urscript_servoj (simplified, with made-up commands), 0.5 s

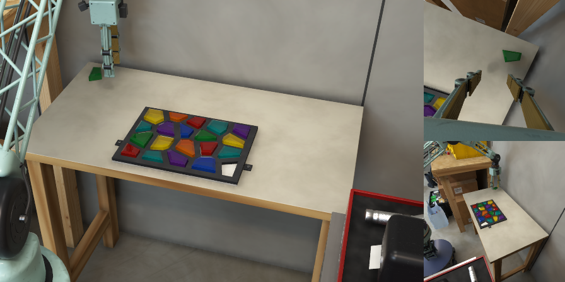R joints -11 58 67 -1 57 89, 994 183 932, -2 -1 -100, 98 21 -2, 81. Torso joints 161. Camera -609 -572 1935, 77 20 -60, 27 -96 2
servoj([-0.1903, 1.0074, 1.1628, -0.0110, 0.9889, 1.5563])
rq_move(138)
set_torso([0.161])

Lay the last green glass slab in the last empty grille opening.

servoj([-0.2529, 1.1108, 0.9689, 0.0006, 1.0620, 1.2368])
